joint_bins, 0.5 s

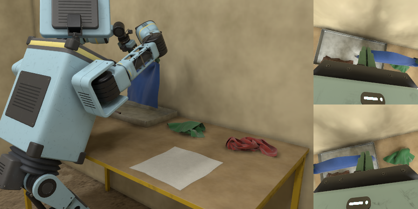R joints 142 3 -95 61 84 -80 -122, 668 3 1172, 58 1 -82, 1 -100 -1, 2. L joints 143 32 -96 80 85 -78 -130, 666 193 1174, 58 -1 -82, 0 -100 1, 2. Torso joints 407. Base. Camera -660 -1134 1366, 73 63 -26, 65 -76 1

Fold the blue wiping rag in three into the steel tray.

124 129 127 132 125 131 132 0 124 129 127 131 125 131 131 0 128 128 128 128
